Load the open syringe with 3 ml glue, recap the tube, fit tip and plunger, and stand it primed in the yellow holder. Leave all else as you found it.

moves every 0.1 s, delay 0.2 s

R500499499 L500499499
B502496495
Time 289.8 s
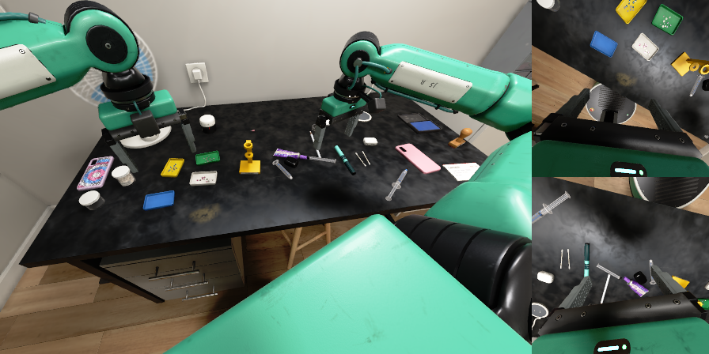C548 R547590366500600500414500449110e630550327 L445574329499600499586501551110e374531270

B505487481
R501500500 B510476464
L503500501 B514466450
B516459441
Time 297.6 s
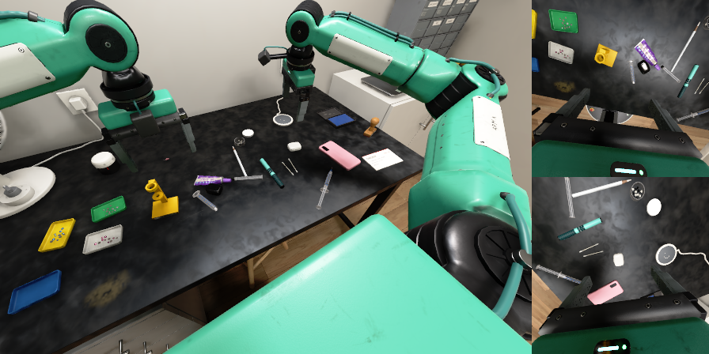C548 R521580396499599514474486596110e603550352 L445574329499600499586501551110e374530270

R505496494495514500500
R504496494496511500500
R504497494496510500500e499504501
R504497495497509500500e499504501
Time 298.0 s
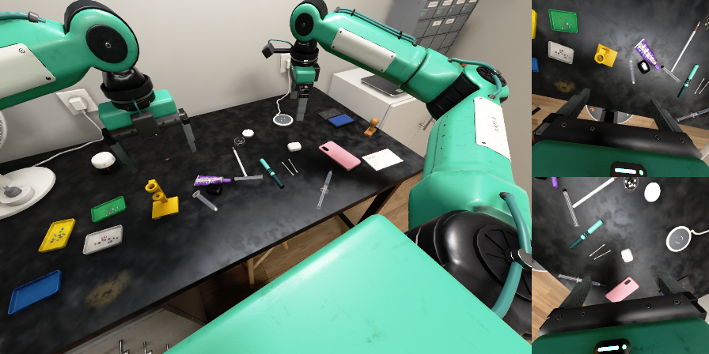C548 R523579393500600505499495600110e604550351 L445574329499600499586501551110e374530270

R503497496498507500500e499503501
R501497497498505500500
R501498498499503500500
hold
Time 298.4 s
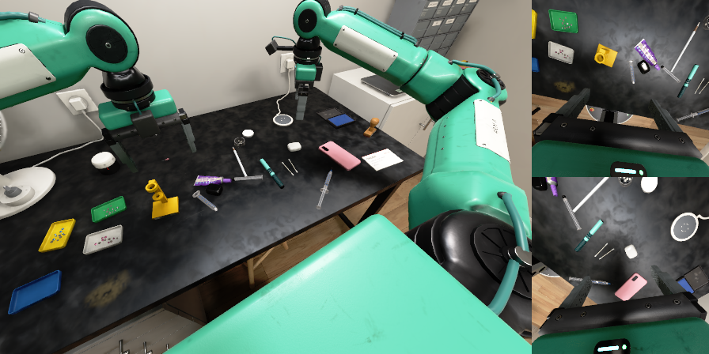C548 R525579392500600501510499600110e604551351 L445574329499600499586501551110e374531270

R500499498
hold
hold
hold
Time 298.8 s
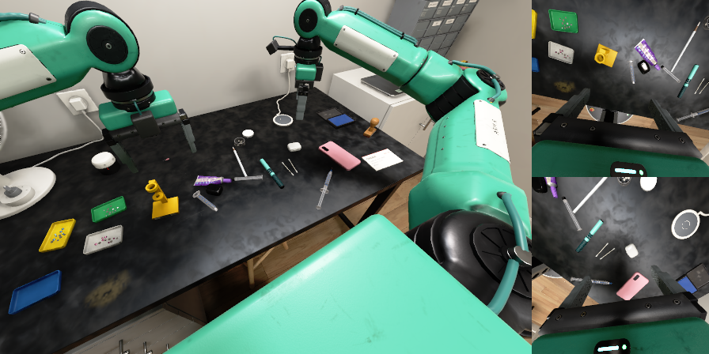C548 R525579392500600500511500599110e604551351 L445574329499600499586501551110e374531270

hold
R500498498
R499497498
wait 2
R500499498
hold
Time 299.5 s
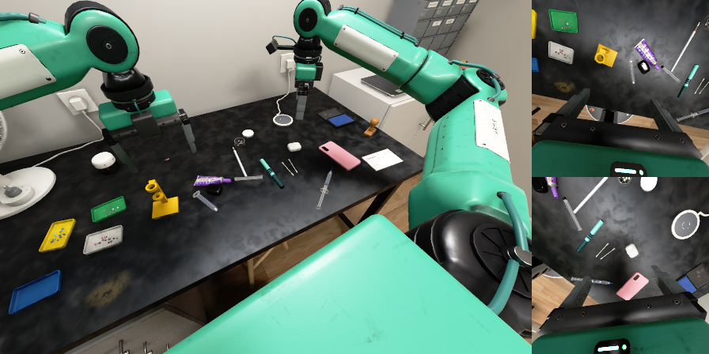C548 R525578391500600500511500599110e604551351 L445574329499600499586501551110e374531270

L500501499500499500475
L500505502500497500500
L501512506500495499460
L502522510499491498473
L503532512499488498466
L503543514499486499500
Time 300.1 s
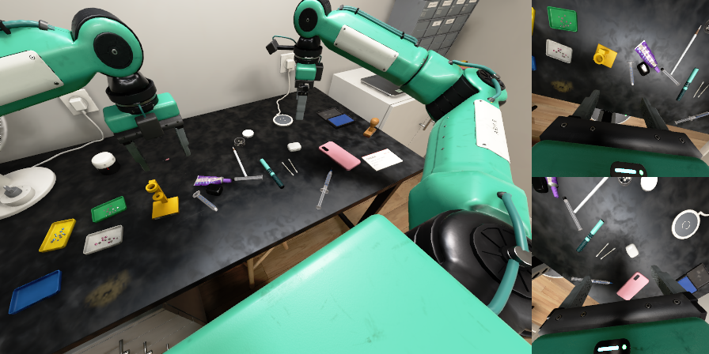C548 R525578391500600500511500599110e604551351 L446577330500600499584501555069e374532271

L504549515499487499483
L503554514499487498500e506526511
L502554511500489499500e505527509
L502549508500492499500e504527507
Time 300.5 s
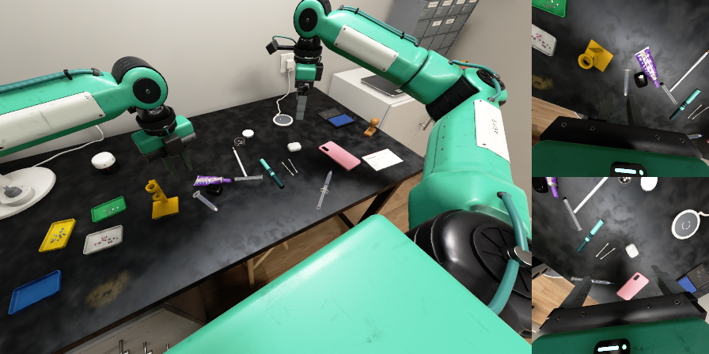C548 R525578391500600500511500599110e604551351 L447596337502600497571501570023e376542276

L502540504500495499500
L501525501
L500512499
L500504498
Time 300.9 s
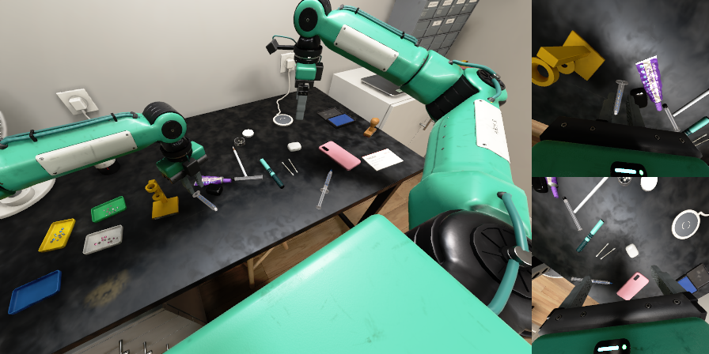C548 R525578391500600500511500599110e604551351 L449619341504600496561500579023e378554279

hold
hold
hold
hold
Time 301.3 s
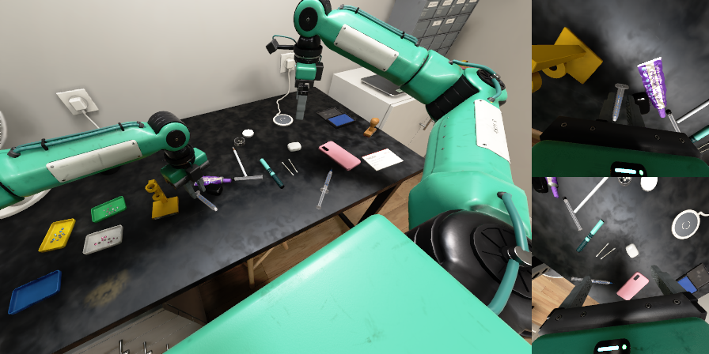C548 R525578391500600500511500599110e604551351 L449621341505600497561500579023e378555279

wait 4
L500498498
hold
hold
hold
L500501499
L501503498
L502506497
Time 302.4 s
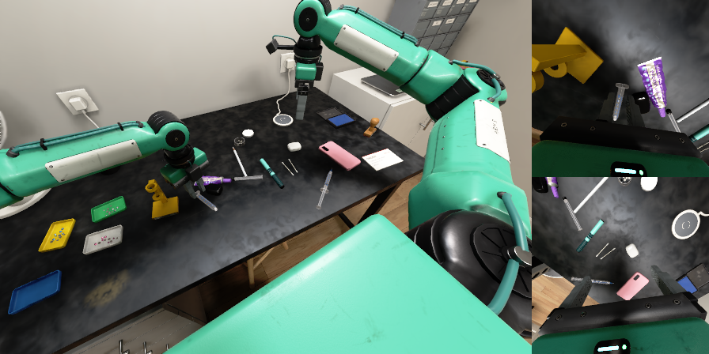C548 R525578391500600500511500599110e604551351 L449620341505600497561500579023e378555279

L502509496
L502510497500501500500
L501508498
L500506498
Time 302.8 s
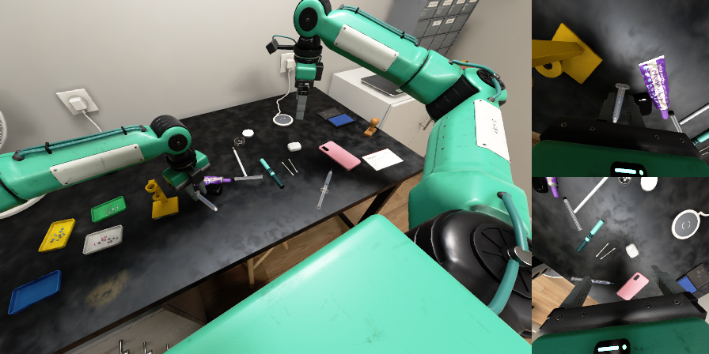C548 R525578391500600500511500599110e604551351 L449623340505600497561500579023e378556279

L500504498
hold
hold
L500499499500500500493
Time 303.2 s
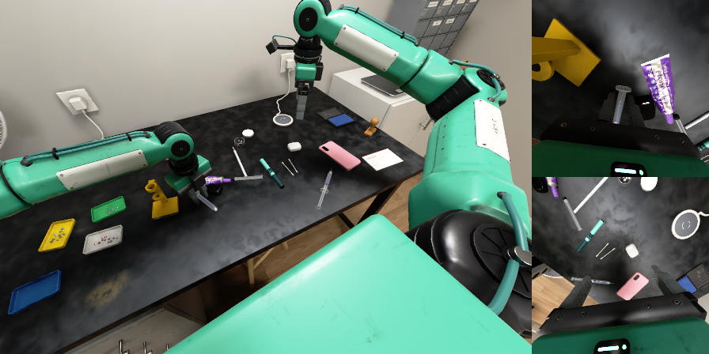C548 R525578391500600500511500599110e604551351 L450626340504600496562500578023e379558280

hold
hold
L499499499500500500494
hold
